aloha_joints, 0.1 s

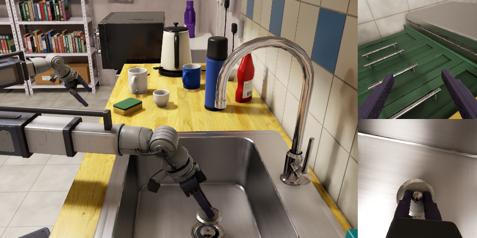R joints 41 89 89 8 -63 -18, 586 -597 824, 42 -20 -88, -43 -90 0, 20. L joints 16 4 14 0 -56 -56, 580 321 837, 54 15 -83, 51 73 46, 80. Torso joints 545. Camera 158 -1110 1405, 49 75 -43, 84 -55 0
[0.280, 0.004, 0.014, 0.002, -0.978, -0.979, 1.00, 0.718, 0.089, 0.089, 0.145, -1.104, -0.312, 0.25, 0.545]

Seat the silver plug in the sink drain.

[0.281, 0.004, 0.013, 0.003, -0.975, -0.980, 1.00, 0.719, 0.088, 0.088, 0.146, -1.100, -0.313, 0.00, 0.518]
